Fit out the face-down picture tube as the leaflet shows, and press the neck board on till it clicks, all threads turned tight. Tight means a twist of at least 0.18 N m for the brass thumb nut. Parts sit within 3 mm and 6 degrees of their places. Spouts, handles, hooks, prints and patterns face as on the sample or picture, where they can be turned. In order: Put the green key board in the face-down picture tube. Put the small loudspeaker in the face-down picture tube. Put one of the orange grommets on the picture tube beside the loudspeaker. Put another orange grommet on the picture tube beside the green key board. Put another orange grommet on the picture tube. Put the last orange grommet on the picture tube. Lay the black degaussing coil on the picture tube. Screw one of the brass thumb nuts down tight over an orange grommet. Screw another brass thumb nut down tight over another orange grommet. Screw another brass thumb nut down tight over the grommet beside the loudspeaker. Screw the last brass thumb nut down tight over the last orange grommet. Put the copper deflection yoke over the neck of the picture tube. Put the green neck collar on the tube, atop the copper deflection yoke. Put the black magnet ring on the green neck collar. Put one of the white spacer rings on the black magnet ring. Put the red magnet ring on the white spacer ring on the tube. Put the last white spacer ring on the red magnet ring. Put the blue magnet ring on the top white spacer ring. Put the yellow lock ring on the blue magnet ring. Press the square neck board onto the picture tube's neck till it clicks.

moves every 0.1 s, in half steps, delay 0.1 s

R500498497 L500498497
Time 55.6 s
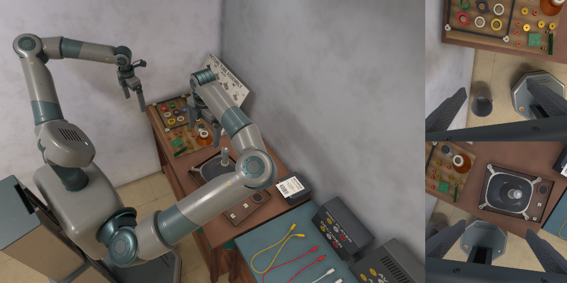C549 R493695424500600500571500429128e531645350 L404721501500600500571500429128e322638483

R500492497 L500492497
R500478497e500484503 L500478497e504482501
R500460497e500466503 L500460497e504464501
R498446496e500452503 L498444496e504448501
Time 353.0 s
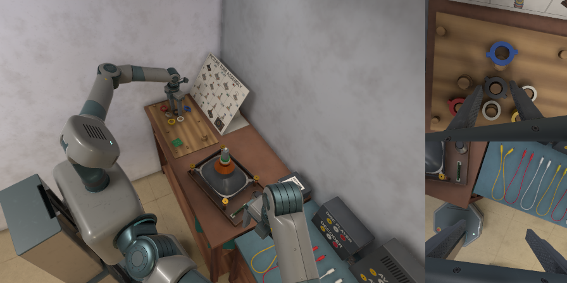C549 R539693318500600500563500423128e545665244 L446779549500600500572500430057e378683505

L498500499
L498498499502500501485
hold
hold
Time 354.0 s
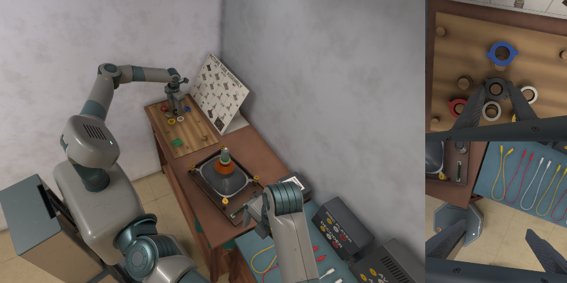C549 R539693318500600500563500423128e545665244 L446779549500600500572500430047e379683505

L521438458500498500500
L536428435500492500500e497464498
L547422417500488500500e502458497
L552422407500484500500e514458498
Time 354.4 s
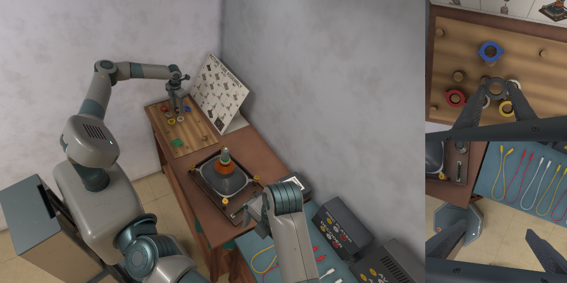C549 R538692318500600500563500423128e545665244 L452766540500600501574501433047e377676505

L556424402498480499500e520458497
L557426400497476500500e530462497
L558428399497476500500e534458495
L557430397497476500500
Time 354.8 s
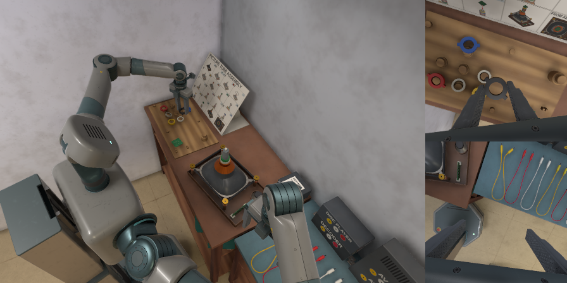C549 R539693318500600500563500422128e545665244 L460755525500600501581501442047e379671504

L557430397498476499500
L557432397498476499500
L557436397500476500500e556454489
L558436396500476500500
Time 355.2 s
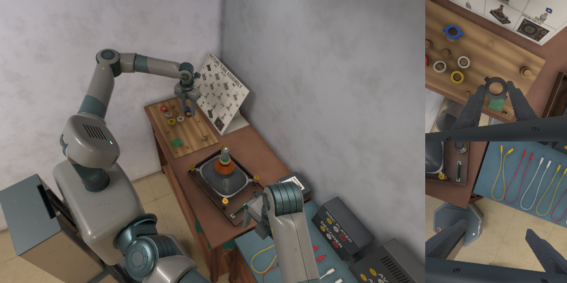C549 R539693318500600500563500423128e545665244 L471743507500600501589500455047e385664503

L559438394499476502500
L559438394497476500500
L559440394498476499500e572454477
L559442394498476499500e576452472
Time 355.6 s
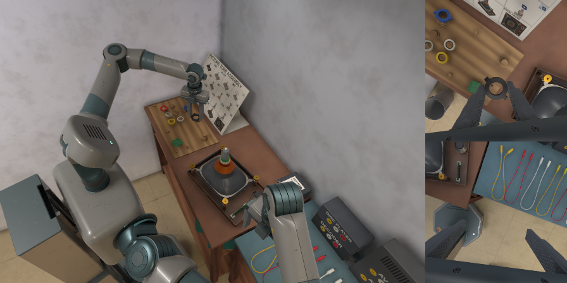C549 R539693318500600500563500422128e545665244 L481733489499600500595501468047e396656501

L559444394500476500500e580450467
L560446393498476499500e582456464
L560448393498476499500e584454458
L561450391498476499500
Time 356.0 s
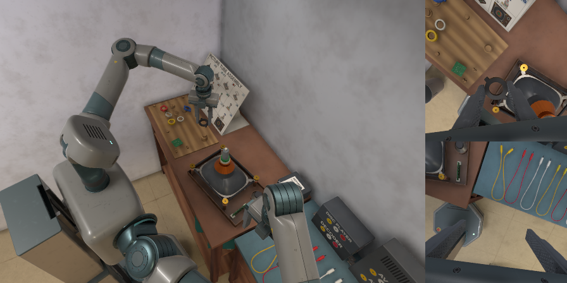C549 R539693318500600500563500423128e545665244 L492723470500600501598501483047e410647495

L560454390500476500500
L561458388500476500500
L563462389498476499500e587462437
L564472388498478499500
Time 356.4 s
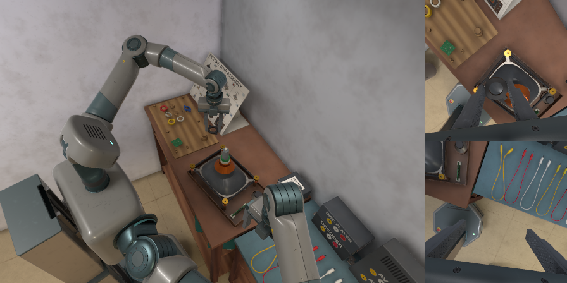C549 R539693318500600500563500423128e545665244 L503715451499600501600501497047e425639486

L561484391498482499500
L553504402
L542522424500494497500
L524534455
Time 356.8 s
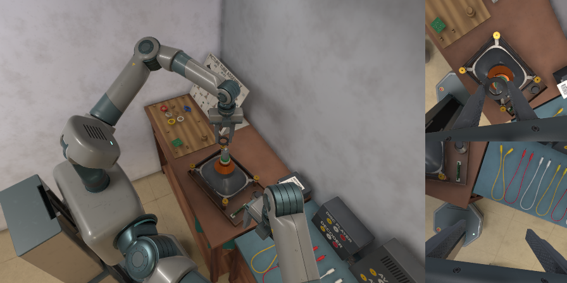C549 R539693318500600500563500423128e545665244 L514714433499600500600501507047e440634475

L510532480
L499522494
hold
L496502499500500500500
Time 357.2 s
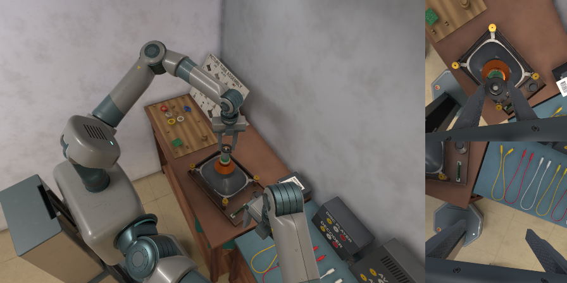C549 R539693318500600500563500423128e545664244 L517719429500600500600500508047e445636472

L497498500
L497498500
hold
hold
L496498502
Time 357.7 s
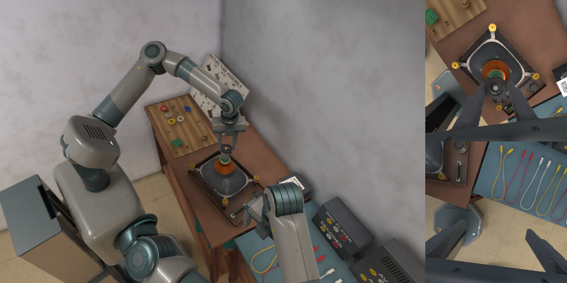C549 R539693318500600500563500422128e545665244 L517719429500600500600500508047e445637472

L495498504
hold
hold
hold
hold
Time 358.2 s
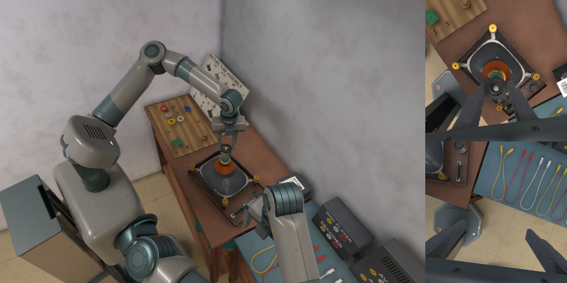C549 R539693318500600500563500423128e545665244 L516719429500600500600500508047e445637473

L497504500
L498512499
L496522499e507506498
L496528499e508510499
L496534499
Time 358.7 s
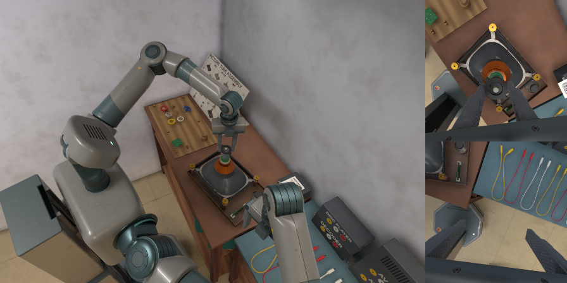C549 R539693318500600500563500423128e545665244 L516722429500600500600500508047e445638473

L497540500
L497546500
L497546500500502500500
L497540500
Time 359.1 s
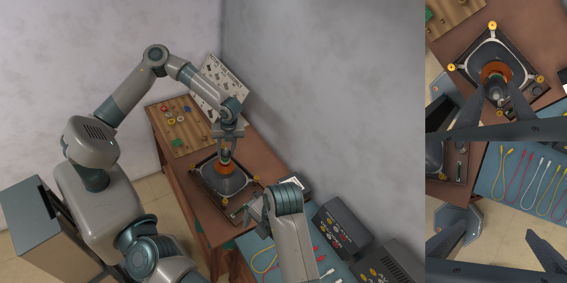C549 R539693318500600500563500423128e545665244 L516729429500600500600500508047e447640473

L497532500
L497518500
hold
hold
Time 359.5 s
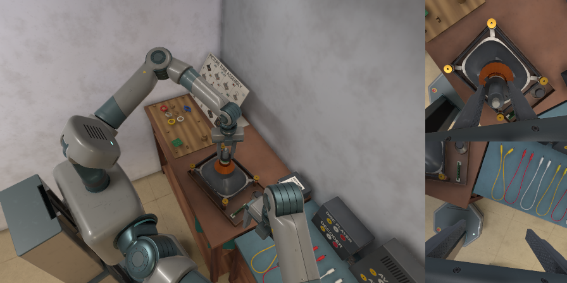C549 R539693318500600500563500423128e545665244 L516734429500600500600500507047e448644474

L497500500500500500510
hold
hold
hold
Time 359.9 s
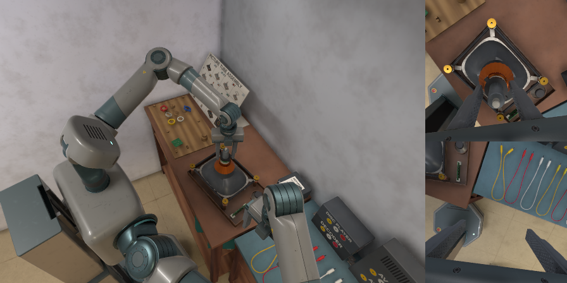C549 R539693318500600500563500422128e545665244 L516735429500600500600500507057e448644474

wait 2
L497482500
L497464500
L497432500
L497410500e484456488
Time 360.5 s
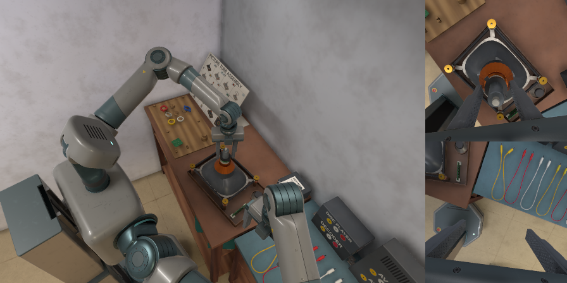C549 R539693318500600500563500423128e545665244 L516732429500600500600500507057e448643474

L494404505e478452489
L486414515
L470444543500504500500
L455474571500510500500
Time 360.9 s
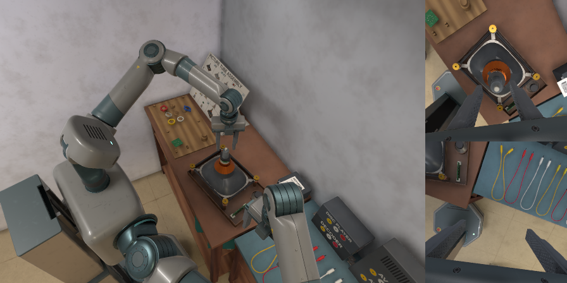C549 R539693318500600500563500423128e545665244 L515716430500600500600500507057e442634474

L441504593500520500500
L434520605500526500493e424532565
L431534609500532500500e421536563
L433540607500536500500
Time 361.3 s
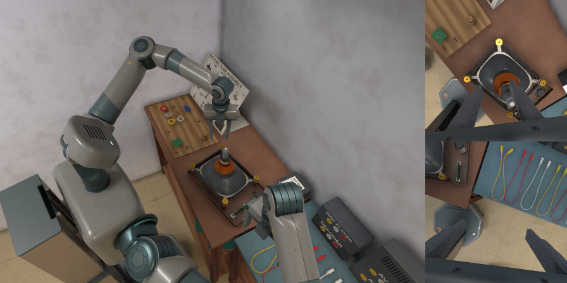C549 R539693318500600500563500423128e545665244 L506716446500600500600500495050e428639485

L434546605500538500500
L434546605502538501500
L434550605502538501500
L435550604502538501500e424550541
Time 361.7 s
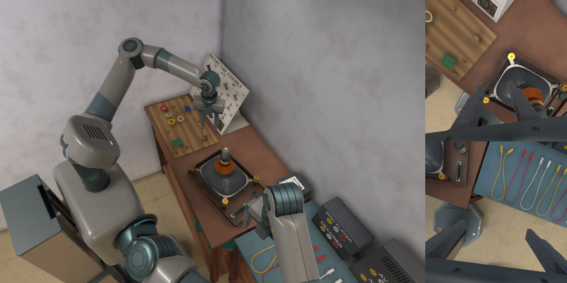C549 R539693318500600500563500422128e545665244 L496723463500600500597500475050e417645493

L433554603500538500500e424548535
L435554601500538500500
L435556601500538500500
L436556602502538501500
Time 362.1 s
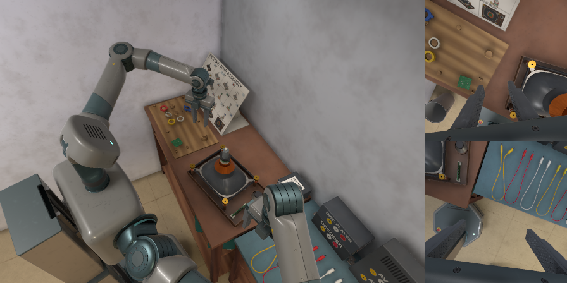C549 R539693318500600500563500423128e545665244 L485733481500600500589500454050e402654499

L436558602502538501500
L437560601502538501500e442544514
L439562599501538498500e444540511
L440562597501538498500
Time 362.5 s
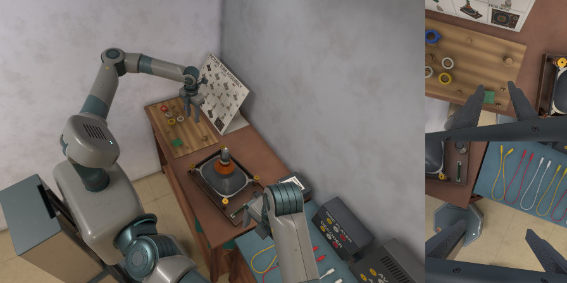C549 R539693318500600500563500423128e545665244 L474743499500600500575500434050e390663503

L440564597501538498500
L439568595502538501500
L441572593502538501500
L443576590502534501500e478540503
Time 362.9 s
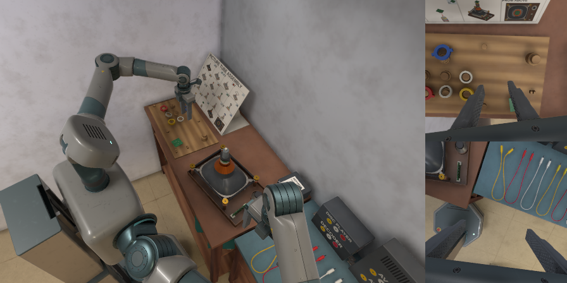C549 R539693318500600500563500423128e545665244 L463756518500600499556500417050e380673505

L449578582501526498500e483536502
L456576569503518500500
L470564547503512500500
L482548527
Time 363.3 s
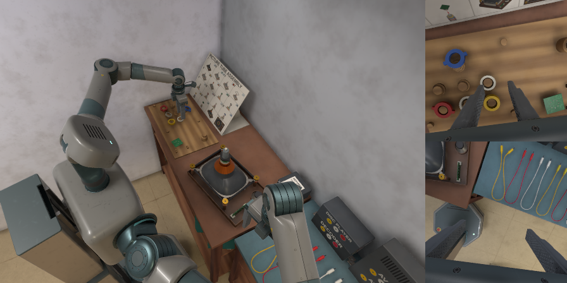C549 R538693318500600500563500423128e545665244 L454770532500600499543500410050e377679505

L493528510
hold
hold
hold
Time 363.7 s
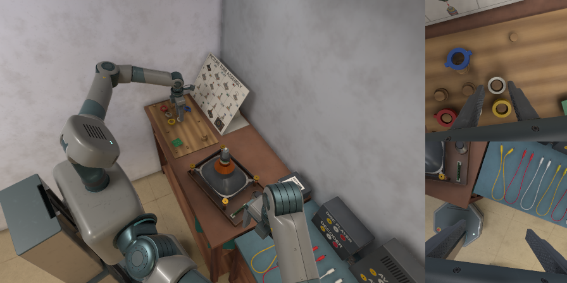C549 R539693318500600500563500423128e545665244 L453775534500600500541500409050e377681505

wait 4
L500496497
hold
hold
hold
L500508497
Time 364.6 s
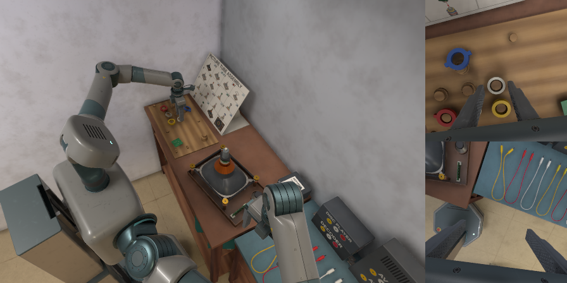C549 R539693318500600500563500423128e545665244 L453775534500600500541500409050e377680505

L500518497
L498524499
L500522500
L498514499
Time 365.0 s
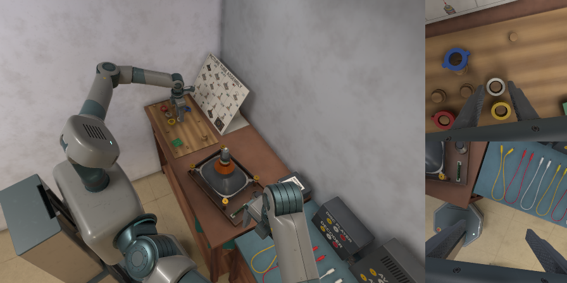C549 R539693318500600500563500423128e545665244 L453778534500600500541500409050e378682505

L498506499
hold
hold
L498498499500500500484
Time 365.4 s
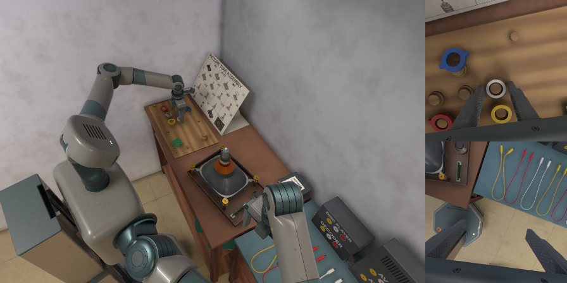C549 R539693318500600500563500423128e545665244 L453780534500600500541500409050e378683505

hold
hold
hold
L498498499500500500493
L498498499500500500504
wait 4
L498486499
L501470496
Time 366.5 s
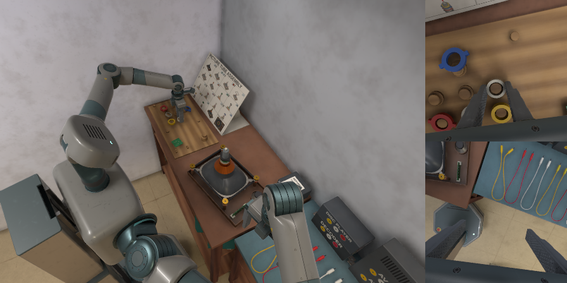C549 R539693318500600500563500423128e545665244 L453779534500600500541500409039e378682505

L510450483
L520438463e506470499
L534426441e511464498
L545418424e521460498
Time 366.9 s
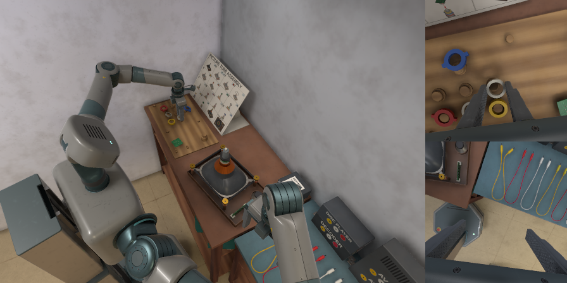C549 R538692318500600500563500423128e545665244 L455773531500600500541500409039e378680505

L550418413e527460498
L554418408e535456496
L553422405e541458496
L555424403e546462495
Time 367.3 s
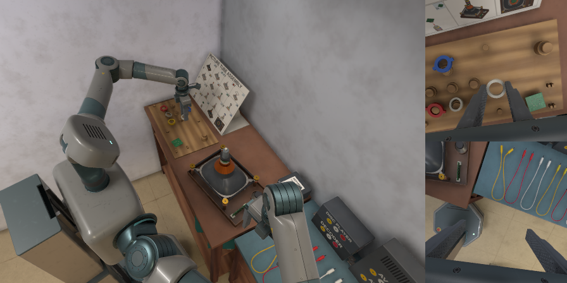C549 R539693318500600500563500422128e545665244 L463759517500600501541501409039e381672505

L555426403e550460493
L555428403e557458490
L555428403e560454487
L556430402
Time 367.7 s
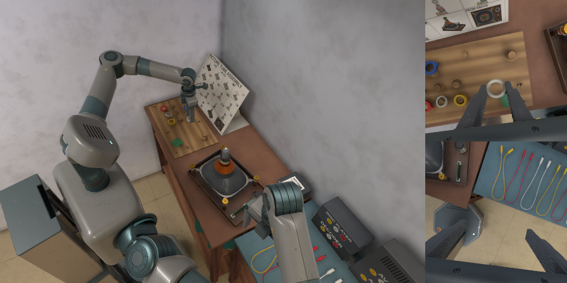C549 R539693318500600500563500423128e545665244 L473746501500600501541501409039e389665504

L556432402
L557434400
L559434401e574456475
L558436399498500499500e578452469
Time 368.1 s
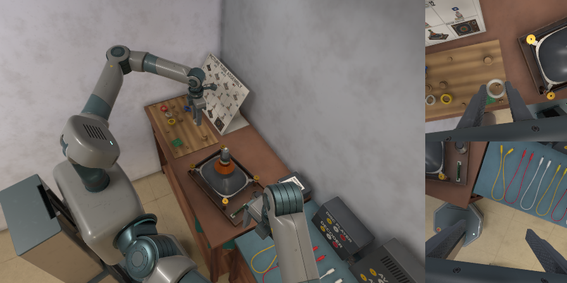C549 R539693318500600500563500423128e545665244 L483734484499600501541501409039e401657501

L558438399e581456465
L558442399e582458461
L559444397e585460456
L561448395e587460450
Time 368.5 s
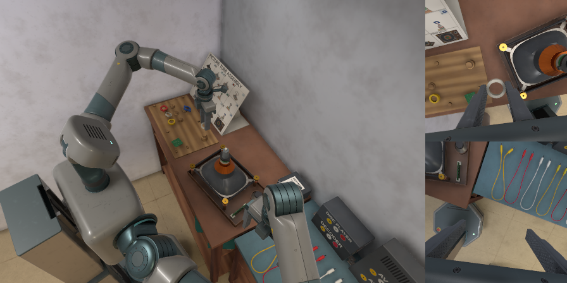C549 R539693318500600500563500423128e545665244 L494723466500600500541501409039e414649495

L561450395e585462446
L560456393e587468443
L561466391e588474439
L560478393e588482436
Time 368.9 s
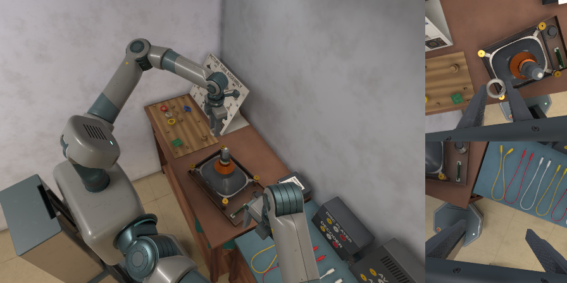C549 R539693318500600500563500423128e545665244 L507714445499600500541501409039e433640483

L551502408e578496446
L540524430e563508459
L523534460
L508532483
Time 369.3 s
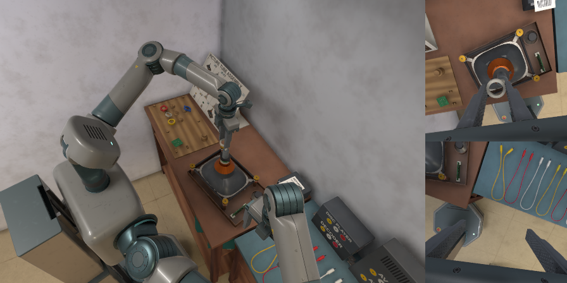C549 R539693318500600500563500423128e545665244 L515714431499600500541501409039e443639475

L500520497
L496510499
hold
hold
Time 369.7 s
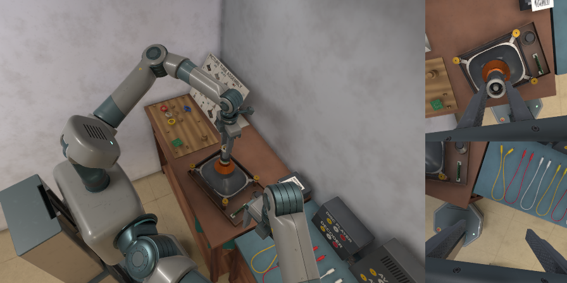C549 R539693318500600500563500423128e545665244 L516719429500600500541500409039e445641475

hold
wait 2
L496498502
L495498504
hold
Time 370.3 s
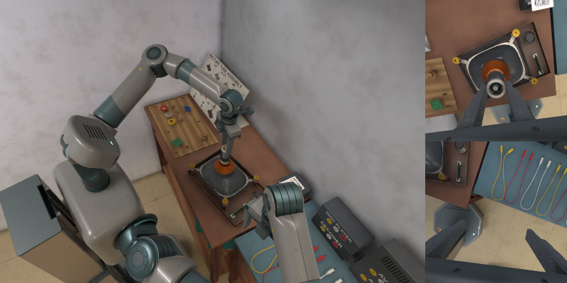C549 R539693318500600500563500422128e545665244 L516719429500600500541500409039e445641475

hold
hold
hold
L497504500
L497510500
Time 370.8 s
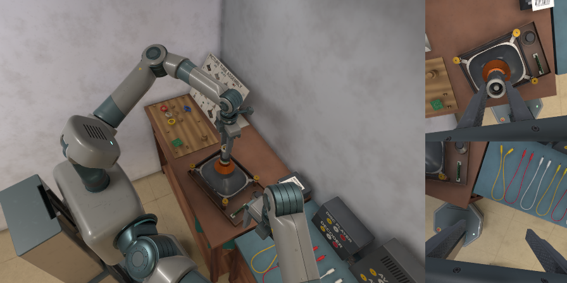C549 R539693318500600500563500423128e545665244 L516719429500600500541500409039e445641475

L497518500
L497522500
L498530499
L497538500
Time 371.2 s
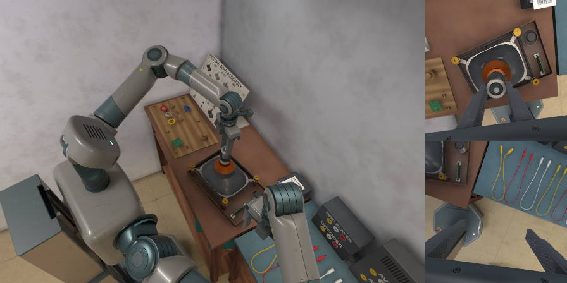C549 R539693318500600500563500423128e545665244 L516722429500600500541500409039e446643475

L497542500
L497542500
L497536500
L496528499
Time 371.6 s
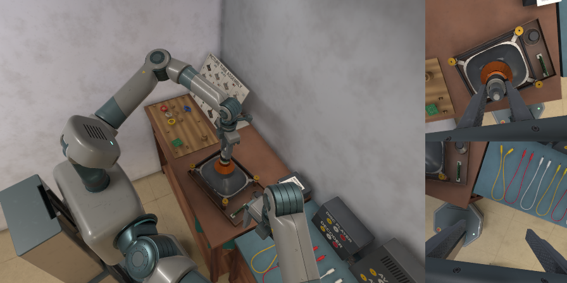C549 R539693318500600500563500423128e545665244 L516730429500600500541500409039e447647476

L497516500
hold
hold
hold
L497500500500500500510
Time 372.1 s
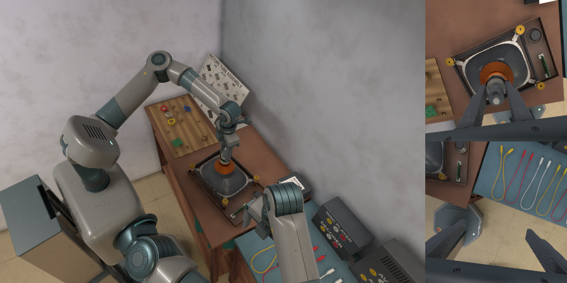C549 R539693318500600500563500423128e545665244 L516732429500600500541500409039e448649477

hold
hold
hold
hold
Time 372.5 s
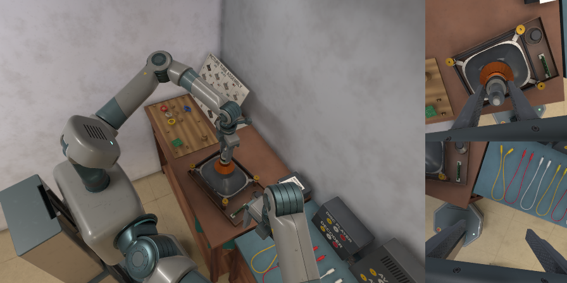C549 R539693318500600500563500422128e545665244 L516733429500600500541500409049e448649477

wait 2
L497482500e499488494
L497462500e495478494
L498430499e490464490
L496408502e486456489
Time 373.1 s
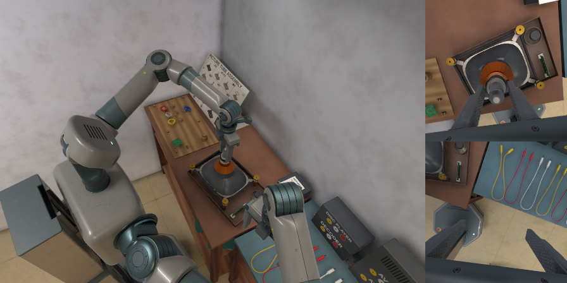C549 R539693318500600500563500423128e545665244 L516730429500600500541500409049e447647476

L488406513
L476420529500502500500
L456448559500508500500
L435474587500514500500
